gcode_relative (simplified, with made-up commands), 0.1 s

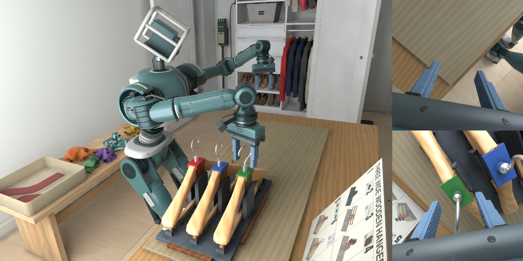R 555 -362 217, 0 0 -100, -93 38 0, 56. L 402 386 233, 13 -22 -97, -87 -50 0, 58. Base. Camera 820 -1149 678, -44 81 -40, 89 46 -6

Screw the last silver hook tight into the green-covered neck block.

T1 G91 G1 X-0.2 Y-0.3 Z0.0 A-0.2 B0.1 C11.7 S56.4
